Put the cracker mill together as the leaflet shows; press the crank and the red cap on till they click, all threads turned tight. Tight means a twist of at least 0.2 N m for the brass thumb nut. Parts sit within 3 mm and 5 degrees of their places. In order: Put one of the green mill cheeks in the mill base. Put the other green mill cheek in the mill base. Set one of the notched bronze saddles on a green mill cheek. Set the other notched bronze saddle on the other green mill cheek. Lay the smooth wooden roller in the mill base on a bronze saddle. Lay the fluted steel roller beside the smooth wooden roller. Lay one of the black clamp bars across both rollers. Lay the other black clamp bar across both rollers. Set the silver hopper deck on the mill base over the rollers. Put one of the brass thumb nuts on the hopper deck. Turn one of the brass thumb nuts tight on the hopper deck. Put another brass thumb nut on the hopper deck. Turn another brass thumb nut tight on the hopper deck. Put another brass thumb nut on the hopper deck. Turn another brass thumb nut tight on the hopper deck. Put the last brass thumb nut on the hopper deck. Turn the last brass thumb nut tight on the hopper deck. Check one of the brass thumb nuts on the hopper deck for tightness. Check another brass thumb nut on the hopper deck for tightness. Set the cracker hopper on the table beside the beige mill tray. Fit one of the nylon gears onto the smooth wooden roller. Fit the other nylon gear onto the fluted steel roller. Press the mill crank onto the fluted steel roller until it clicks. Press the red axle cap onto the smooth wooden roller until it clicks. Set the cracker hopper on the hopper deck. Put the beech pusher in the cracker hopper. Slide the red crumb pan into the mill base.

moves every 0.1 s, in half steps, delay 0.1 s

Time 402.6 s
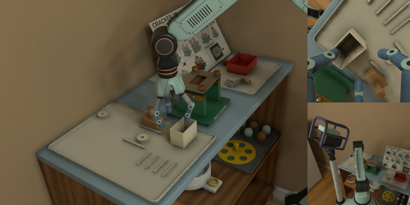C531 R499652481502600498403503523079t500452647i541524647m459524647e572548481

R451512504500426502500
R450512506500426502500
R453512504498426502500
R455512505499428504500
R455512505499430504500
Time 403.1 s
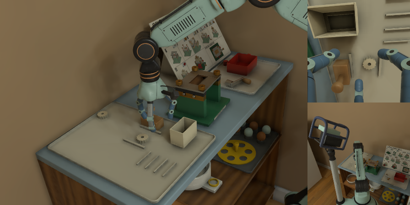C531 R486655482502600499412501453079t500452647i541524647m459524647e564560482

R457514503500434502500
R465516502500446502500
R473514502500460502500
R484512501502474502500
R492510501502486500500
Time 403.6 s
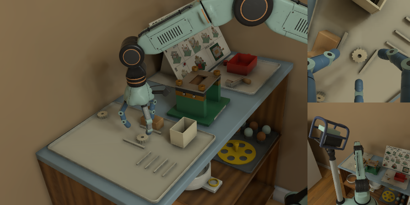C531 R476659483501600500446500416079t500452647i541524647m459524647e558570482

R496506499500494500500
hold
hold
hold
R500502500t500512500i490494500m510494500
R500504500
